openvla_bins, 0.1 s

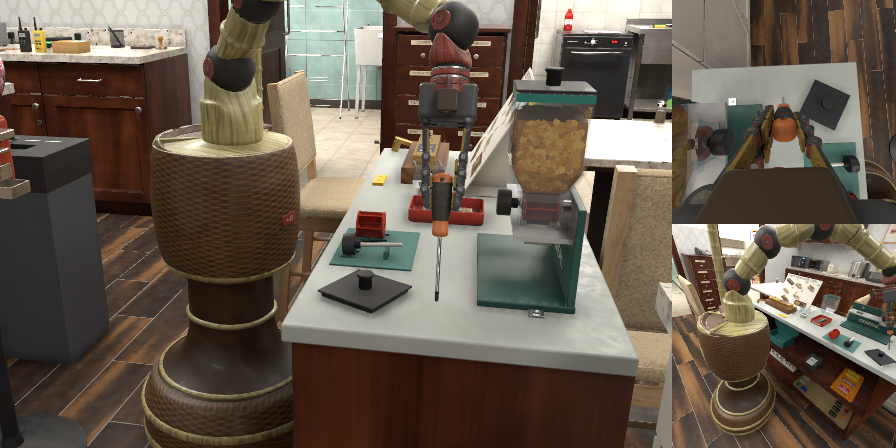R 170 -45 1091, -8 99 -8, -98 -6 18, 31. Base. Camera 1241, 0 -94 -33

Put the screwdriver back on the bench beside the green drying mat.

128 129 128 128 128 128 0 128 128 128
